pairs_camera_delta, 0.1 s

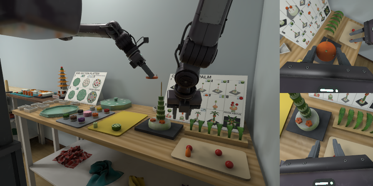R 161 90 586, 10 71 70, 99 3 -16, 36. L 56 -88 727, 64 77 6, -12 17 -98, 57. Base. Camera 1095, 0 -98 -18

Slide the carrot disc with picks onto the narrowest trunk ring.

R: position x=+0 y=+0 z=+0 | L: position x=+18 y=+2 z=-2 rotation rx=+0.1 ry=-1.9 rz=-0.8 grip=-3 | base forward=+0 left=+0 turn_left=+0.0
